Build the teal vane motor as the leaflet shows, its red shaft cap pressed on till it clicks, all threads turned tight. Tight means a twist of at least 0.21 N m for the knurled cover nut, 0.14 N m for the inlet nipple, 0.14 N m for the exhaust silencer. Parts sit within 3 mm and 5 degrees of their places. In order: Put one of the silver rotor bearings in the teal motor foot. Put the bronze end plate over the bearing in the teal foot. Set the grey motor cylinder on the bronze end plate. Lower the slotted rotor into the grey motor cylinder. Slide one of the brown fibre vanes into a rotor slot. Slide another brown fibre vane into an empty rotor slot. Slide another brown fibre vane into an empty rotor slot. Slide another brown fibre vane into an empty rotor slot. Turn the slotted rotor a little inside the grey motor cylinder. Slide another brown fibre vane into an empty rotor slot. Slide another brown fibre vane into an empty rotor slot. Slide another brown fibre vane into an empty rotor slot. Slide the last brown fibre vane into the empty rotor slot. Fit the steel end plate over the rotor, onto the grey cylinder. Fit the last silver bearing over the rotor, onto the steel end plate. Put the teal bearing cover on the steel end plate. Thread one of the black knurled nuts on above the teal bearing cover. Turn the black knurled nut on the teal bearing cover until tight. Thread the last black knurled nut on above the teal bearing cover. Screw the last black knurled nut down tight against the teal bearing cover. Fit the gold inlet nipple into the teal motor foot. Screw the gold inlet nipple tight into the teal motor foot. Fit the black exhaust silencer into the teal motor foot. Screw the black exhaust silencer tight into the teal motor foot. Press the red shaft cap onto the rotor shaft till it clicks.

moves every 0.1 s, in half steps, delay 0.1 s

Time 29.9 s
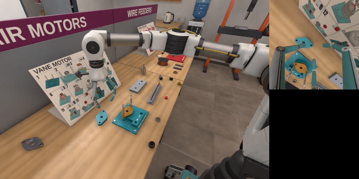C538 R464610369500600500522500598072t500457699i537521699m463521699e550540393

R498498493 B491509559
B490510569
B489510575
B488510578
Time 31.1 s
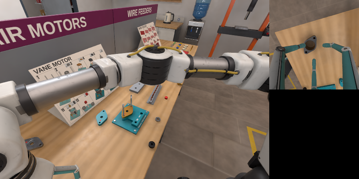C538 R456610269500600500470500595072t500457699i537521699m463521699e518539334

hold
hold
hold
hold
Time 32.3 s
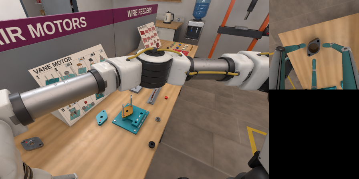C538 R456612266500600500468500595072t500457699i537521699m463521699e517540331

hold
hold
hold
R504508500500502500500
R504520501500504500500
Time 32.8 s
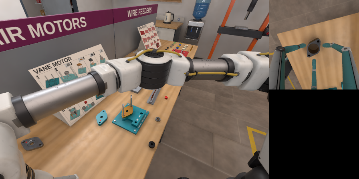C538 R456613266500600500468500595072t500457699i537521699m463521699e517541332

R504530501
R504532501
R504528500
R503524499t500503500i498499500m502499500
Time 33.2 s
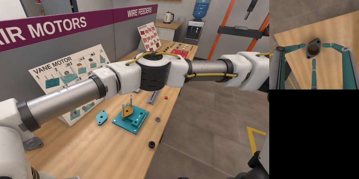C538 R456618267500600500470500595072t500457699i537521699m463521699e517543332

R503516499t500505500i496498500m504498500
Rt500505500
Rt500505500i496498500m504498500
Rt500501500i496498500m504498500
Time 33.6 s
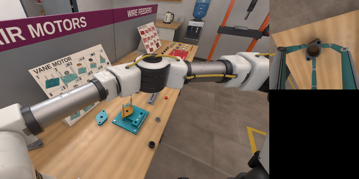C538 R456621267500600500470500595064t500462700i533520699m467519699e517545332

Rt500501500i500499500m501500500
Rt500509498i491494498m510494498
Rt500520495i478487494m522487494
Rt500528492i468482489m532481489
Rt500526494i472483491m528482491
Rt500522495i476484493m525483492
Rt500520496i479484494m522484493
Rt500518496i481485494m520485494
R503492499t500517497i483486495m518485495
R503470499i483487496m517486495
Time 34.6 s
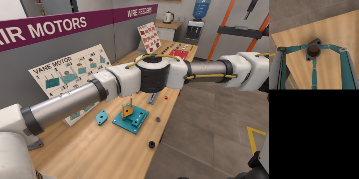C538 R457621267500600500470500595056t500464699i528518698m472518699e517545332

R506442507500498500500t500517497i484487496
R516410530500492500500
R530388561500486500500
R543390595500480500500t500516497i485488496m515487496
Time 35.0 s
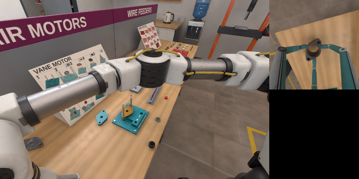C538 R457613269500600500468500595056t500464699i529517699m472518699e517542334

R551398620500476500500
R558412635500470500500
R563424644501466498500m514487496
R566436647501462498500t500515497i486488496
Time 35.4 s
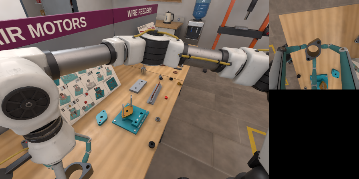C538 R464598288499600500456500590056t500464699i529517699m471518699e520534355

R567444650501458498500
R567450650501456498500
R566456652501454498500
R566462653501456498500
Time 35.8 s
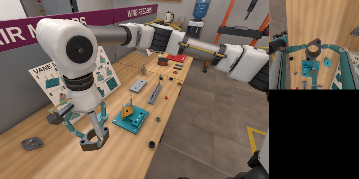C538 R474590312499600500437500578056t500463699i529517699m471517699e528531378

R568466654501458498500t500516497m514486495
R568472654501462498500
R568478654501464498500
R567484650501468498500e605506600
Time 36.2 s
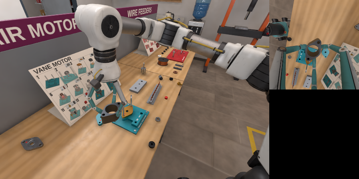C538 R484585336499600499421500561056t500463699i529517699m471517699e541531399

R563494644503474499500
R554502621503480499500
R542512593503486499500
R526520555501490498500
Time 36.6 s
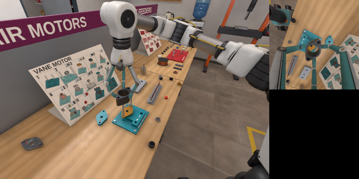C538 R493585359499600500413499549056t500463699i528517699m471517699e558532414

R514524525i487487496
hold
R504508500
hold
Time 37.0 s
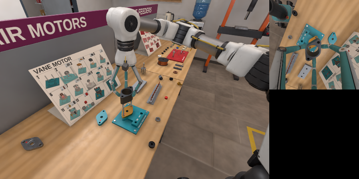C538 R496589364500600500411500546056t500463699i529516699m471517699e563535418

hold
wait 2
R504498495500502500500
R505506493
R505518493502502501500
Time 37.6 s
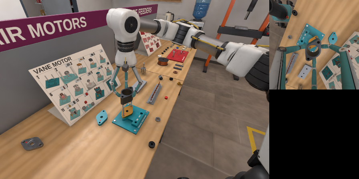C538 R496590364500600500412500547056t500463699i529516699m471517699e564535418

R504532495
R503548497
R503562499i486487495m514485495
R503572499
